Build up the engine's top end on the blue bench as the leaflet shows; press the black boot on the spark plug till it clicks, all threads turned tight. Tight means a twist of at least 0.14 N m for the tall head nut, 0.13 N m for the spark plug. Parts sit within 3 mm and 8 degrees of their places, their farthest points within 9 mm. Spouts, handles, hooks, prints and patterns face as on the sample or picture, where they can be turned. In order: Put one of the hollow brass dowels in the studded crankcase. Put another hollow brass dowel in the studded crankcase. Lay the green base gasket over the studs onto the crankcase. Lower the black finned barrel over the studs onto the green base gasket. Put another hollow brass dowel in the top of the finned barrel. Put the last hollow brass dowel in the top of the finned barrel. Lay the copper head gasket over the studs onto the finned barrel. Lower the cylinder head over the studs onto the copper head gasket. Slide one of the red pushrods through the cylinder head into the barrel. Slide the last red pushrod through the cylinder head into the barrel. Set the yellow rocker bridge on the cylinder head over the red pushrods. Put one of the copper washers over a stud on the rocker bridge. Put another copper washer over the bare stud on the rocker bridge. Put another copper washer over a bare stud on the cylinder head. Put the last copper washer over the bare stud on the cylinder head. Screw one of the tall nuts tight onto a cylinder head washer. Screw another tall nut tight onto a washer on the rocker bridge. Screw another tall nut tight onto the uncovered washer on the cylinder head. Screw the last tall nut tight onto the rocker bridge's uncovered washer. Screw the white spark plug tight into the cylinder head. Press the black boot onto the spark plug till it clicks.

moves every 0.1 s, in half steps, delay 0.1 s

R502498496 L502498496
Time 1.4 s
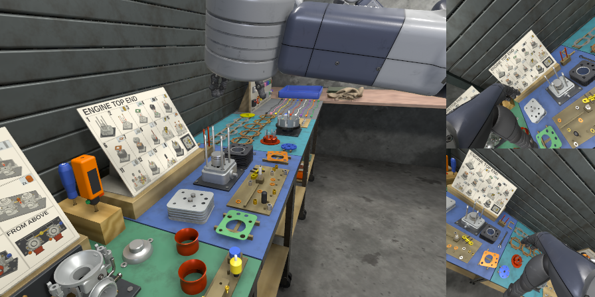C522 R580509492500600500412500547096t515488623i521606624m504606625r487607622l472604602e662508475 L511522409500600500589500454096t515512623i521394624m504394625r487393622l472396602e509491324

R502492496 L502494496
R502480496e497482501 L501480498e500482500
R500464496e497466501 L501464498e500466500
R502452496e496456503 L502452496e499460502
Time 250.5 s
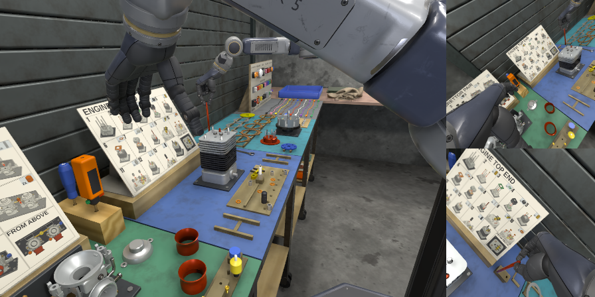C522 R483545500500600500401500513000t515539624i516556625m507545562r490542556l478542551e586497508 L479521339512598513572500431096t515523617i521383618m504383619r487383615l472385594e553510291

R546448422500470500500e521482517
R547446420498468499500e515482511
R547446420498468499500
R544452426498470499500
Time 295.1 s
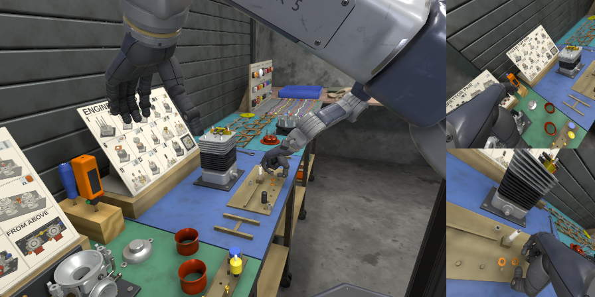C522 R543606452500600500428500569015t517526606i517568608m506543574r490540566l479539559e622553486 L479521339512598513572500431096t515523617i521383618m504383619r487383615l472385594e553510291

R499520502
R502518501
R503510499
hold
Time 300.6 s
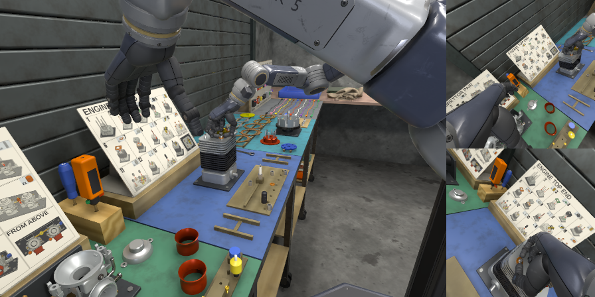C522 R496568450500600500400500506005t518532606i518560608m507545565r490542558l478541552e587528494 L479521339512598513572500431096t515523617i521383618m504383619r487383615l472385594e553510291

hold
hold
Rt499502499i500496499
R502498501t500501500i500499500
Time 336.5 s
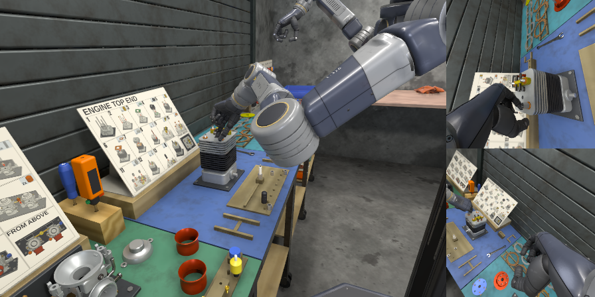C522 R567494540499598482400500507012t517528606i518566608m507544574r490541566l479539559e644495523 L497563445450585485529500404010t515470624i514432626m506457574r490460566l479461559e527530350

L523502549491504529500
L474500521492502530500
L449504491492502530500
L464504474492502530500
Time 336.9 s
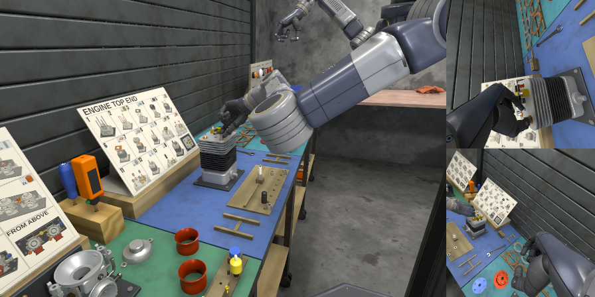C522 R570494541498598482400500508012t517528606i518566608m507544574r490541566l479539559e645495522 L498562453432571481526500403010t519472625i515437625m506457574r490460566l479461559e527529359

L487508472492502531500
L513510486492504530500t496497499
L523504498492502530500
L520502501492502530500t500500499e504500520
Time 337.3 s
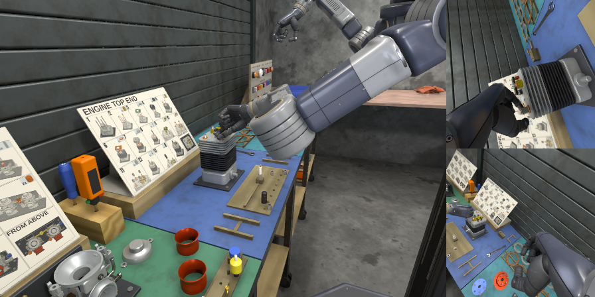C522 R567494540499598482400500507012t517528606i518566608m507544574r490541566l479539559e644495523 L496563448418552478525499403008t515469625i515437625m506457574r490460566l479461559e527531357

L510502498493502528500t501500500e501496516
L504500497497502516500
L500500496499500506500
hold
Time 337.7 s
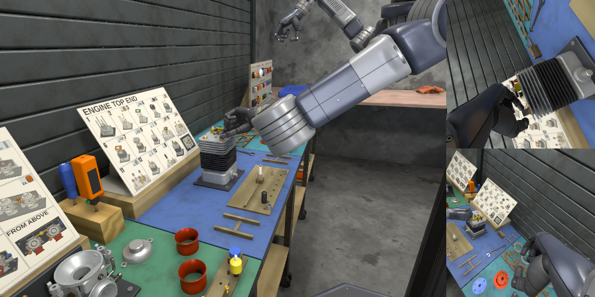C522 R569493540498598482400500508012t517528606i518566608m507544574r490541566l479539559e645495522 L498563449410537478524499403008t515469624i515437625m506457574r490460566l479461559e528531361

L499502497
L501500498
hold
Lt500496500i501504500
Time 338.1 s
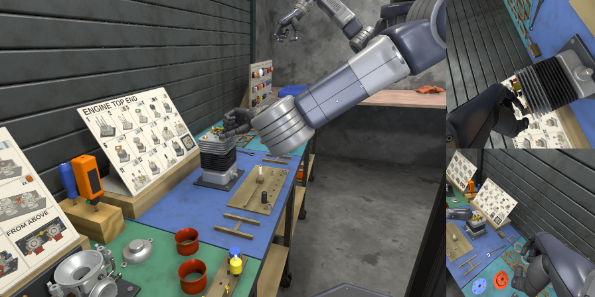C522 R568494540499598482400500508012t517528606i518566608m507544574r490541566l479539559e644495522 L497563449410537477524499403008t515469624i515437625m506457574r490460566l479461559e528531361

L502500496t500495500i501505500
L502504496
Lt500495500i499500500
Lt500495500
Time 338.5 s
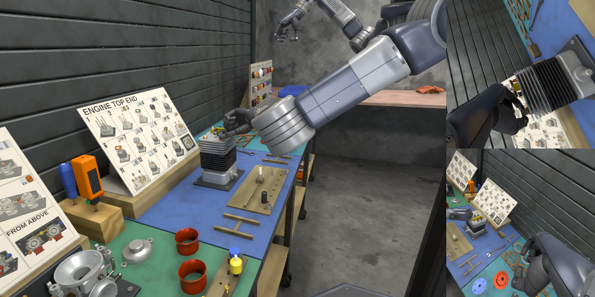C522 R569494540499598482400500508012t517528606i518566608m507544574r490541566l479539559e645495522 L497564449410537477524499403003t515465624i516439626m506457574r490460566l479461559e528531361

Lt501487496i502516495m500500499r500500499l500500499
Lt503475488i506530486m500500497r500500497l500500497
Lt505465480i508540477
L501498498i508538478m500500497r500500497
Lm500500497r500500497l501499498
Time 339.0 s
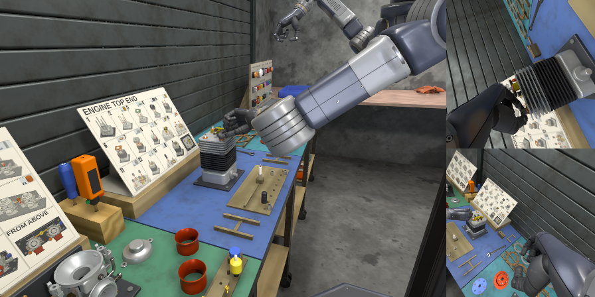C522 R568494540499598482400500508012t517528606i518566608m507544574r490541566l479539559e644495522 L497564449410537477524499403000t515462623i516441625m506456571r490460563l479461557e528531361

Li508537479m500500497l501499498
Lt504468483m500500497r500500497l501499498
Lm500500497r500499497l500500498
hold
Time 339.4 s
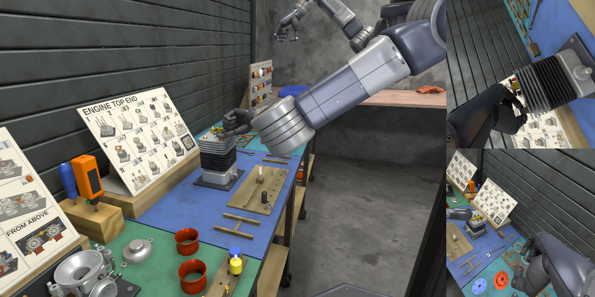C522 R568494540499598482400500508012t517528606i518566608m507544574r490541566l479539559e645495522 L497564448410537477525499403000t516461623i516441625m506456568r490460560l479460555e528531361

Lm500500497r500499497l500500498
hold
L507498499501510498500
L506498496501526498500m500499498r500499499l500499499
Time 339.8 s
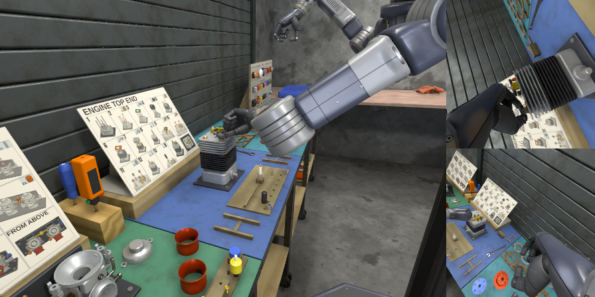C522 R568494540499598482400500508012t517528606i518566608m507544574r490541566l479539559e645495522 L497564449410537477525499403000t516461623i516441625m506456565r490459557l479460552e528531361

L507498495500536500500
L507498495500538500500
L507498495500538500500i508538478r499499499l500499499e483470443
L507498495502538501500e484466446
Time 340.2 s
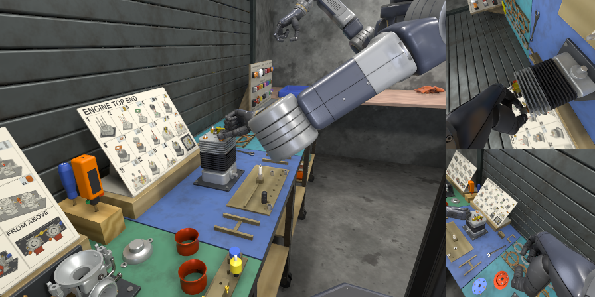C522 R568493540499598482400500508012t517528606i518566608m507544574r490541566l479539559e645495522 L497564448407537497503499400000t516461623i516441626m506455563r490458556l478459552e526528349

L507498495501538498500
L507498495501538498500
L507498495500530500500
L509498495500516500500
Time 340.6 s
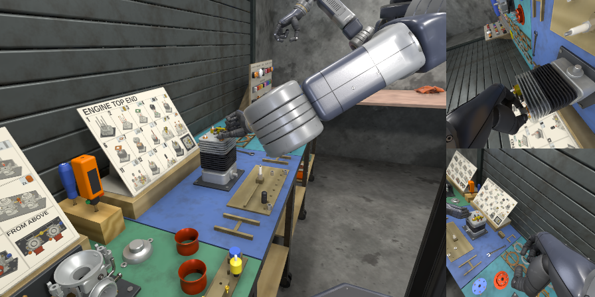C522 R568494540499598482400500508012t517528606i518566608m507544574r490541566l479539559e645495522 L496564448410537522476500403000t516461623i516441626m506455563r490458556l478458551e523521338

hold
hold
hold
L508498497500518500500t502469484r500499500
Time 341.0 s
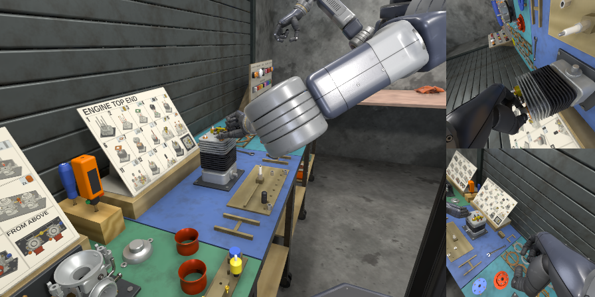C522 R568494540499598482400500508012t517528606i518566608m507544574r490541566l479539559e645495522 L496564448411537527470499405000t516460623i515440626m506455563r490458556l478458551e523520335

L507498495500534500500
L507498495501540498500
L508498493501540498500
L511498492500540500500i509539477
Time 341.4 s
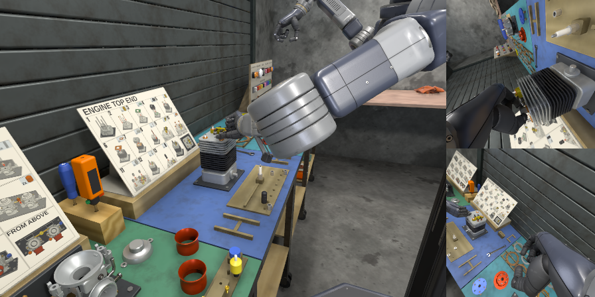C522 R568494540499598482400500508012t517528606i518566608m507544574r490541566l479539559e645495522 L496564448418537543453499412000t516460623i516441626m506455563r490457556l478458551e525518329

L511498492500536500500
L513498491501524498500
hold
hold
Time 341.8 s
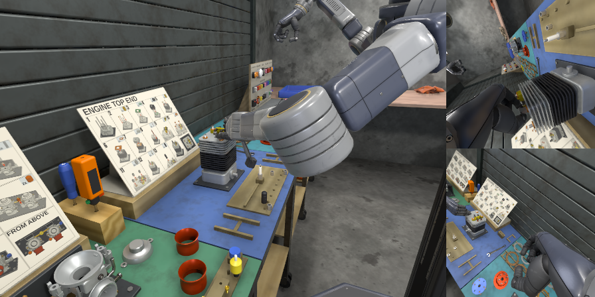C522 R568494541499598482400500508012t517528606i518566608m507544574r490541566l479539559e645495522 L495564449430537561434500425000t515459622i516443625m506455563r490457556l478458551e528522325

hold
L503496495500500500500
hold
hold
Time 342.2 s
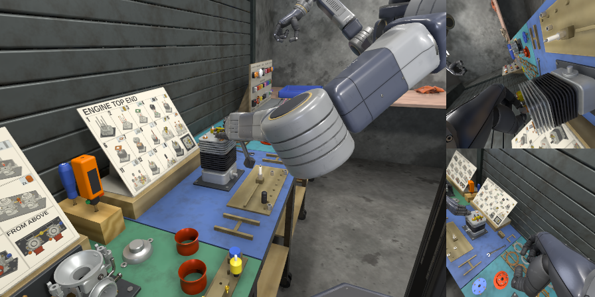C522 R568494541499598482400500508012t517528606i518566608m507544574r490541566l479539559e645496522 L495564449431537562433500425000t514458622i516444625m506455563r490457556l478458551e528523325

hold
L509498491t502482492i504523489
L515498487t501497499i501504499
L518498486t500501500i500499500
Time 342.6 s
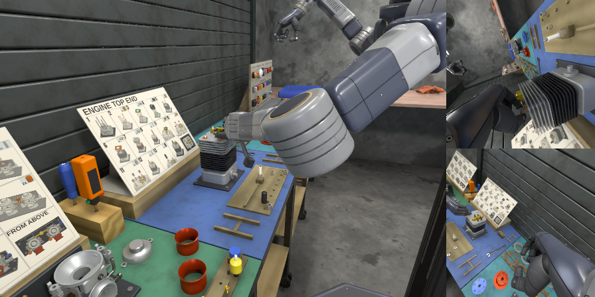C522 R568494541499598482400500508012t517528606i518566608m507544574r490541566l479539559e645495522 L495564449431537562433500425000t514458622i516444625m506455563r490457556l478458551e529523325

L517498488498502499500t500502499i499499499
Lt500502499i499499499
Lt501503499i499498499m500500502r500501501l500501501
Lt502504500i500498499m500499504r500501502
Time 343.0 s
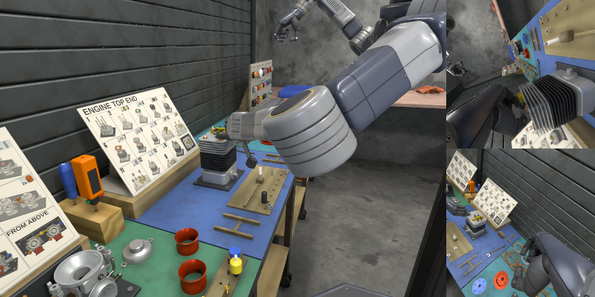C522 R568493540499598482400500507012t517528606i518566608m507544574r490541566l479539559e645495522 L497564448431538562433500426003t513465623i515438626m506455563r490457556l478458551e528521324

Lt502505501i500498499m500500505r500502506l501502505
Li500498500m500501507r500501504l501501503
Lt500502501i500500501m500501506r500501507l501501506
Lm500500503r500501505
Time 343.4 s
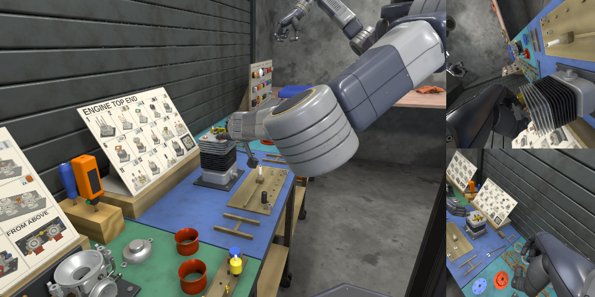C522 R569494540499598482400500508012t517528606i518566608m507544574r490541566l479539559e644495522 L497564448431538562433500426009t515469624i515436625m507455568r490459560l478460554e528521324

Lm500500502l501501504
Lm500500502l500500502
Lr500500501l500500501
hold
L501498498m500500501
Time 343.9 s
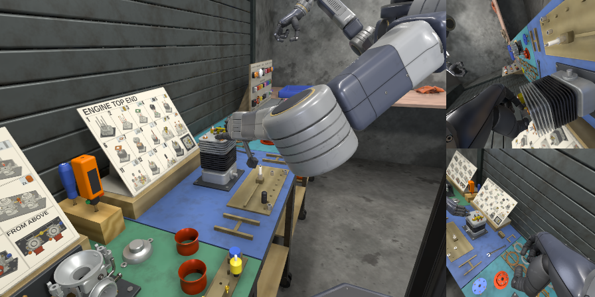C522 R569494540499598482400500508012t517528606i518566608m507544574r490541566l479539559e644495523 L497564448431538562433500426009t515470624i515436626m507456573r490460566l478461559e528521324

hold
L502496501
hold
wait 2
L503500499502492501500
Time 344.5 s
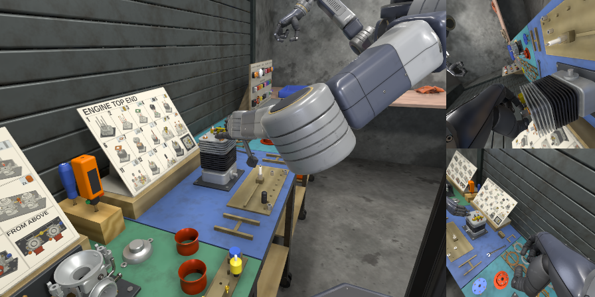C522 R569494540499598482400500508012t517528606i518566608m507544574r490541566l479539559e644495523 L497564448431538562433500426009t515470624i515436626m507456574r490460566l478461559e528521325

L503500499502482501500
L504500502500472500500
L505498503500466500500
L505498503500464500500
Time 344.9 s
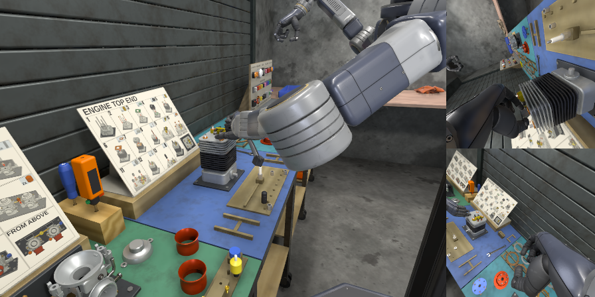C522 R569493540499598482400500508012t517528606i518566608m507544574r490541566l479539559e644495523 L497564448424538553443500418009t515470624i515436626m507456574r490460566l478461559e526519327

L505500504499462502500
L503500504499462502500
L504498502500462500500
L502498501500462500500
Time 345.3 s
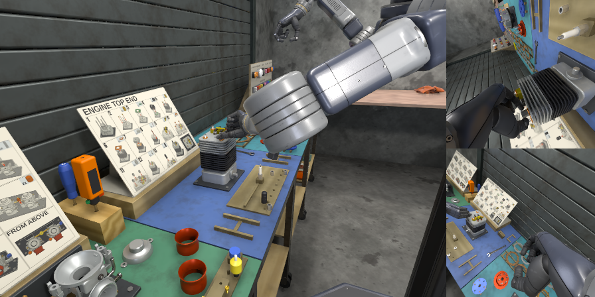C522 R569494540499598482400500508012t517528606i518566608m507544574r490541566l479539559e644495523 L498564449412537529468500405009t515470624i515436626m507456574r490460566l478461559e523518336

L501498503500462500500e505528558
L501498503499462502500
L501498503500462500500
L501500503502464501500
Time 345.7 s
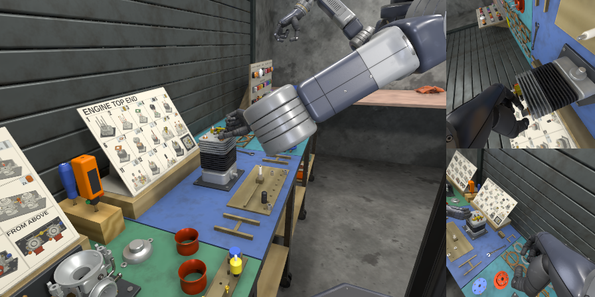C522 R569494540499598482400500508012t517528606i518566608m507544574r490541566l479539559e644495522 L498564449407538503497499400009t515470624i515436626m507456574r490460566l478461559e524525348

L501500503501468503500
L500498500500476500500
L501498498500484500500
hold
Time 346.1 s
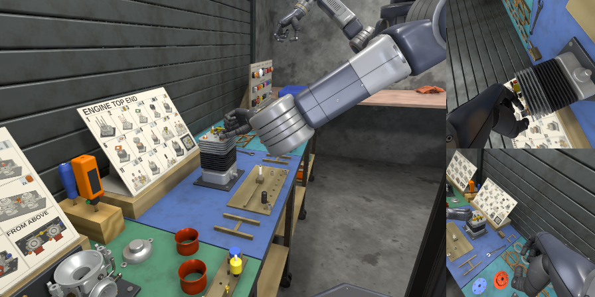C522 R569494540499598482400500508012t517528606i518566608m507544574r490541566l479539559e644495522 L497564449409538481521500402009t515470624i515436626m507456574r490460566l478461559e527530359

hold
L501498498500500500500
L501498498
Lt500497500i500505500
Lt500496500i501506500
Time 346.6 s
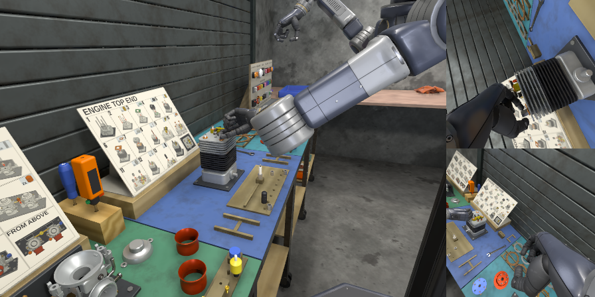C522 R569493540499598482400500508012t517528606i518566608m507544574r490541566l479539559e644495522 L498564449410537478524499403009t515470624i515436626m507456574r490460566l478461559e528531361

Li501506500
Lt500496500i500502499
Lt500493498i501510497
Lt502477491i504526489m500500497r500500498l501500498
Lt505464481i508538478r500500497
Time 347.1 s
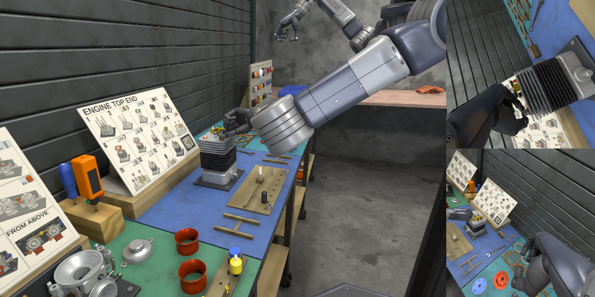C522 R569494540499598482400500508012t517528606i518566608m507544574r490541566l479539559e644495523 L497564449410537478524499403003t515467624i516440626m507456574r490460566l478461559e528531361

Lt506461478i509541474m500500497l501500497
Li508540474m500500497r500500497
Lm500500497r500500497l501500498
Lm500500497l500500498
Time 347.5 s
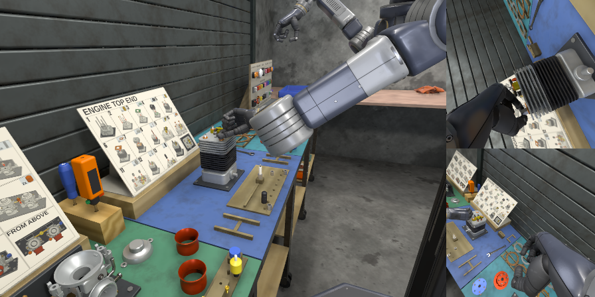C522 R568494540499598482400500508012t517528606i518566608m507544574r490541566l479539559e644495522 L496564449410537477524500403000t515462623i516444625m507456571r490460563l479461556e528530361

Lt505465480m500500497r500500497l500500498
hold
L513498502500504500500m500500497r500499497l500499498
L513498500500516500500e490488480
